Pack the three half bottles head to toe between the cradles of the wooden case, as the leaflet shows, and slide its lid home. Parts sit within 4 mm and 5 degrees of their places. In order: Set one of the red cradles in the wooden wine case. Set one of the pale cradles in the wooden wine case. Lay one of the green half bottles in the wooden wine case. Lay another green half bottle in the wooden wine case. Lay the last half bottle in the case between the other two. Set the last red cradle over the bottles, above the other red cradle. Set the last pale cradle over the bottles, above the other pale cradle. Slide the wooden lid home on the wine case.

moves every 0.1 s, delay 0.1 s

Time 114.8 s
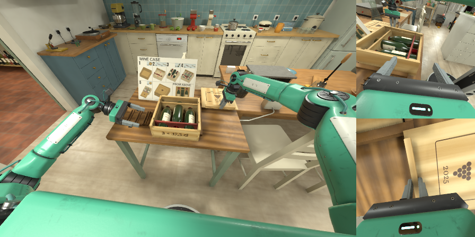C546 R571637402479598503512500599015e608564312 L449610349596528495495501400100e357616270 E507546

L472508479499500491500
R500500499 L490503492
hold
hold
hold
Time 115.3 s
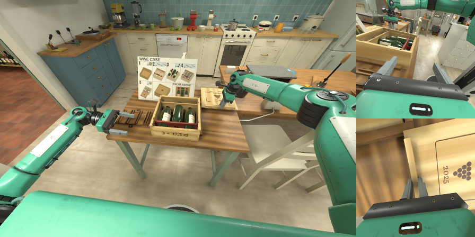C546 R571637402479598503512500599015e608564312 L441612345598521495495500400100e355617261 E507546

hold
L501500499
hold
hold
L501499499
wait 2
R500488496
R499475490
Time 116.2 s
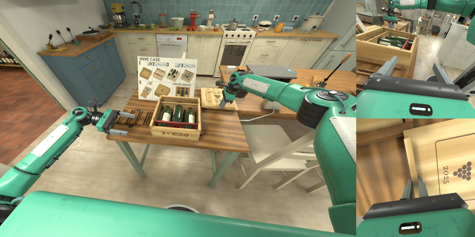C546 R571637402479598502512500599015e608564312 L441613344598521495495500400100e355617261 E507546

R496463474e525473484
R492458456502500500500e537465474
R490458447
R488461446
R483470448
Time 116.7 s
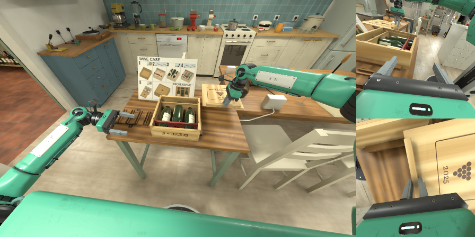C546 R566617380480598504512499599015e625547299 L441612344598521495495500400100e355617261 E507546

R476477448501500500500
R468485447e511486486
R462491447e504486492
R458496448e499489498
R458498449e495491502
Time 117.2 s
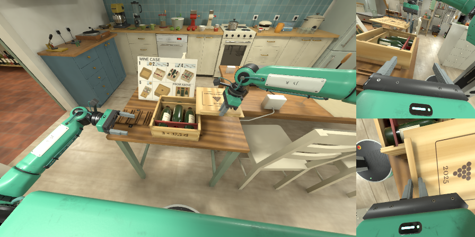C546 R549611353480598504513498599015e630539292 L441613345598521495495500400100e355617261 E507546

R458498449e492491505
R457499448e489491508
R457498448e483489512
R457498449e480487514
R457498448e473487517
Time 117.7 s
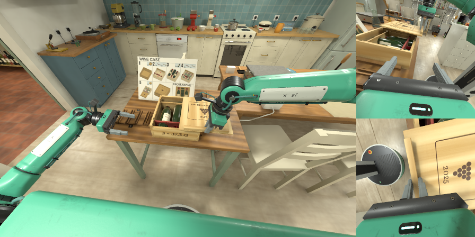C546 R526611326481598504513499599015e623533297 L441613345598521495495500400100e355617261 E507546

R457499448e468488520
R458499448e463486521
R459499447500499501500e456486521 L501499499
R460500447e452488521
R460500445e444487520 L501499499
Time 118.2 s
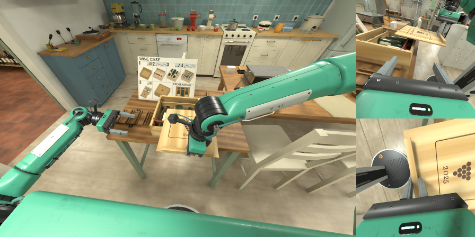C546 R504611299480598504512499599015e601526308 L441613345598521495495500400100e355617261 E507546

R461501445501500501500e438488518
R463502449e437491515
R473509464e449498511
R484515481e467507509
R495517496e486511507
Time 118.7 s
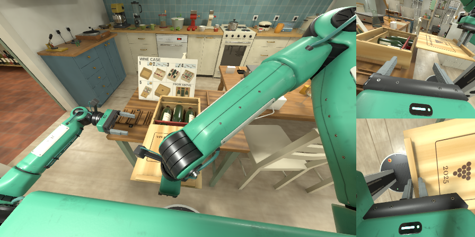C546 R488615278480598504512498599015e573523316 L442613345598521495495500400100e356617262 E507546

R500515502e495510505
R501509503e499507503
R501505502e499502501
hold
hold
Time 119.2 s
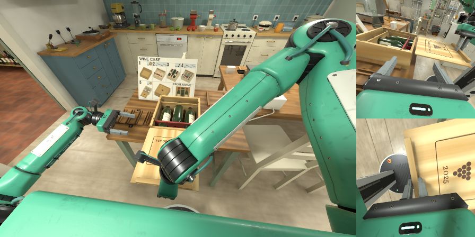C546 R487621279480598504512499599015e571526317 L442613345598521495495500400100e355617261 E507546

hold
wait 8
R501500501
R503500502
R504500503
R504500504500500500500
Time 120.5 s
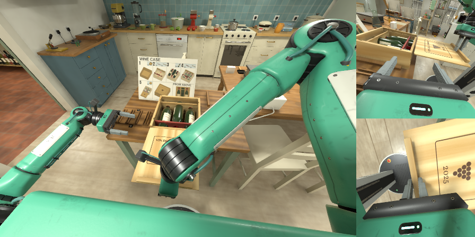C546 R488621280480598504512499599015e573527317 L442613345598521495495500400100e355617261 E507546

R503500504
R502499504
R502499505
R502499505
R502499505
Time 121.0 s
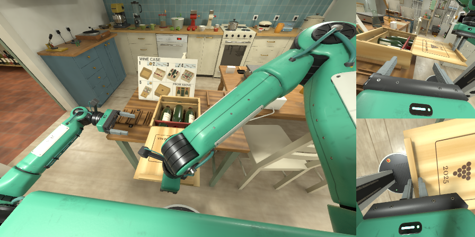C546 R489621283480598503512499599015e575527317 L442613345598521495495500400100e355617261 E507546

R501498505
R501498505
hold
hold
R501499499
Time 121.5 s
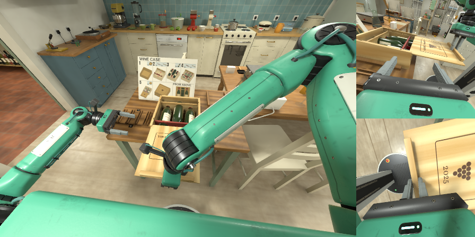C546 R489621285480598503512499599015e577528317 L442613345598521495495500400100e355617261 E507546

hold
R501499500
R502499507
R503499516
R504498528
R506499537500500500510e520504497
R506498542500500500505e520504497
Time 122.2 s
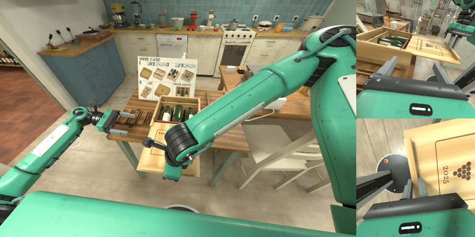C546 R490621294480598503512500599015e584529316 L442613345598521495495500400100e355617261 E507546

R506497545501500500507e518505497
R507497549e517508498
R508498551e514510499
R508498552e511510500
R507499552
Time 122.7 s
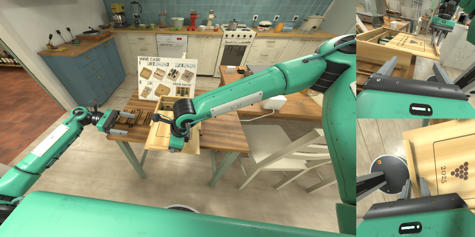C546 R493620317480598503512500599024e591532315 L442613345598521495495500400100e355617261 E507546

R506499549
R506499547
R505499535
R504499523
R503498513
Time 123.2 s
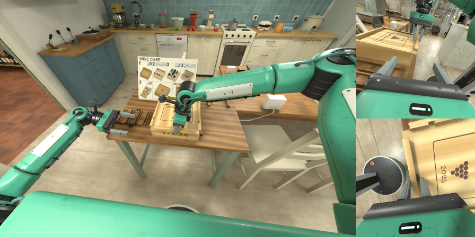C547 R496620343480598503512500599024e593539316 L442613345598521495495500400100e355617261 E507546

R502499509
R501499505
hold
hold
R501499499501500500509
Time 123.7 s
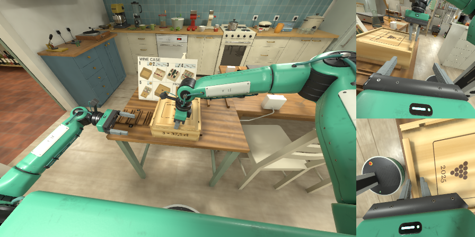C546 R497620346480598502512500599025e593540317 L442613345598521495495500400100e355617262 E507546

R501495496501501500520
R503476493501501501500e505485494
R507456490501500502515e513478489
R518450485501500506500e531480481
R528455479501500509513
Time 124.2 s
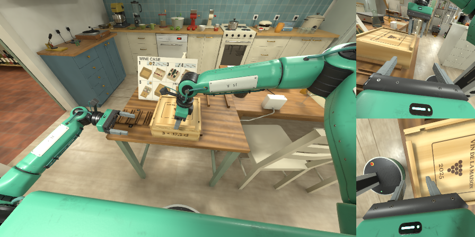C547 R498610344478598503512499599060e596534313 L442613344598521495495500400100e355617261 E507546

R535459476501500511500
R535461476501499511507
R529468480501499510500
R521477485501500507500
R511488492500500503500
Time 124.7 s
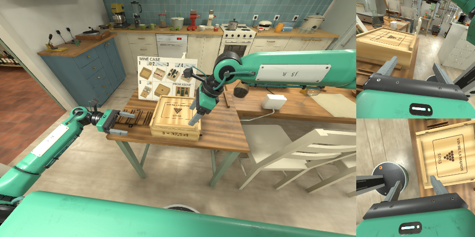C546 R514588332460591506512499599080e624531295 L441612345598521495495500400100e355617261 E507546

hold
hold
hold
hold
hold
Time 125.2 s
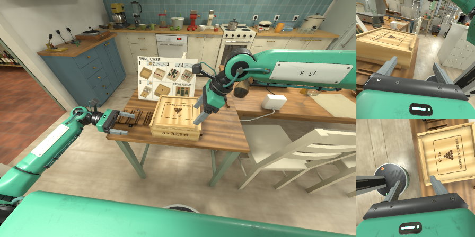C546 R516586331459591506512499599080e625531294 L441612345598521495495500400100e355617261 E507546

hold
hold
hold
hold
hold
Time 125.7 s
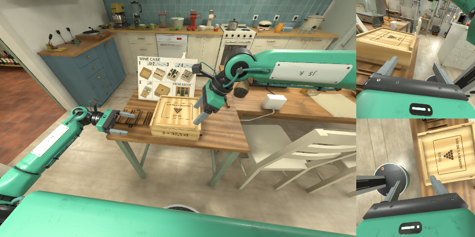C546 R516586331459591506512499599080e625531294 L441612345598521495495500400100e355617261 E507546

hold
hold
hold
hold
hold
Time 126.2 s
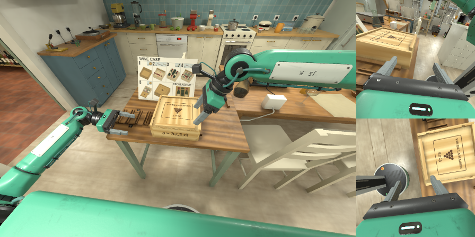C546 R516586331459591506512499599080e625531294 L441612345598521495495500400100e355617261 E507546

done
